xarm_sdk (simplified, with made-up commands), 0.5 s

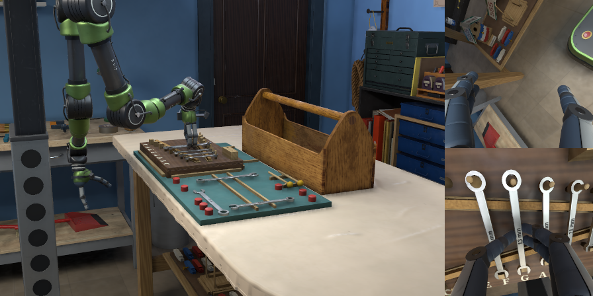R 491 75 1039, 2 -10 -99, -2 -99 10, 6, tips 0 -12 145, 12 11 147, -12 12 146. L 161 452 744, 54 2 -84, -74 -47 -49, 126, tips 0 75 145, 12 -74 147, -12 -74 147. Base. Camera -150 -1919 1528, 35 91 -23, 93 -36 0
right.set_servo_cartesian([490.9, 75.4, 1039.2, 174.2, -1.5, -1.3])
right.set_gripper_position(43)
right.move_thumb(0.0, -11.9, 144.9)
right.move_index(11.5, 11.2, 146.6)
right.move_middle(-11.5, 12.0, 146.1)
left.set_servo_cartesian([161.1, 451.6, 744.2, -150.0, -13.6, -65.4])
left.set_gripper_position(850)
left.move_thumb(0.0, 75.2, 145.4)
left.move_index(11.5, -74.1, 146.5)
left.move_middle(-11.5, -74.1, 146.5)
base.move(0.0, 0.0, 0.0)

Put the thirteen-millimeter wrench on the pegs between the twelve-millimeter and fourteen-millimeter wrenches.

right.set_servo_cartesian([491.0, 74.6, 1032.3, 173.8, -0.8, -1.3])
right.set_gripper_position(55)
right.move_thumb(0.0, -13.5, 145.0)
right.move_index(11.5, 12.8, 146.6)
right.move_middle(-11.5, 13.8, 146.3)
left.set_servo_cartesian([161.1, 451.5, 744.3, -150.0, -13.6, -65.4])
base.move(-0.1, 0.0, 0.0)
